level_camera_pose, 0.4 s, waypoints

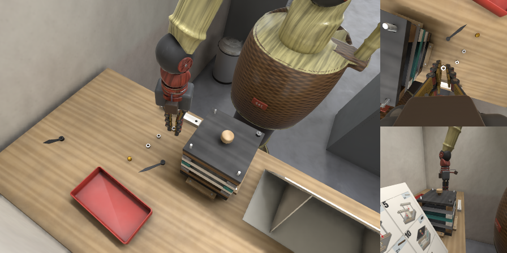R -2 580 379, 1 100 0, -99 1 15, 12. Base. Camera 695, 7 83 55, 100 -8 0
R500645345501600500401501515012 B500500500

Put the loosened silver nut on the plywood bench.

R499664346501600500414500551008
